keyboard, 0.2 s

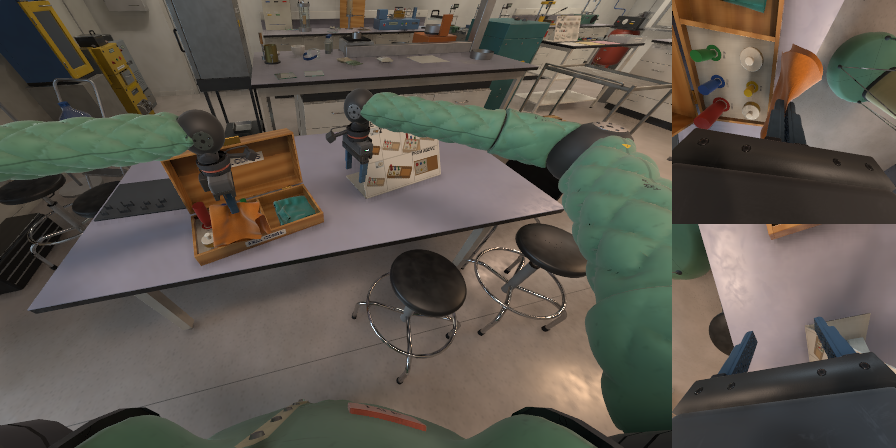R 67 430 658, 0 100 0, -45 0 89, 81. L -279 415 458, 0 100 0, 40 0 -92, 3. Base. Head 0 46. Camera 622, 0 72 69, 100 0 0

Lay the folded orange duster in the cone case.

L> d37 f7 w8 q1 x1
